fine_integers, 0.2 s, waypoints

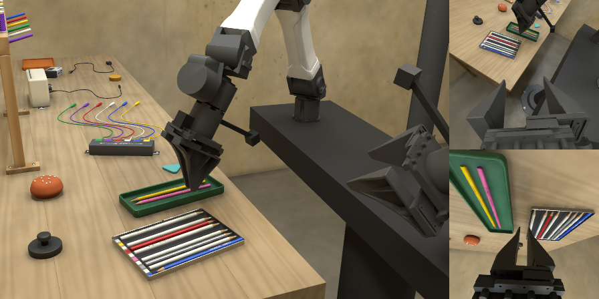R 429 -12 59, 51 14 -85, -27 96 0, 15. L 252 266 192, 36 -71 -60, -76 -60 25, 75. Camera 644 838 489, -28 -88 -38, -95 30 2
42931,-1246,5872,-3495,25675,1043,1521,25194,26631,19207,22063,-9184,8999,7500

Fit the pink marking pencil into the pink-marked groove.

43095,-6876,4807,-3226,25636,1044,1521,25196,26631,19205,22062,-9184,8999,7500
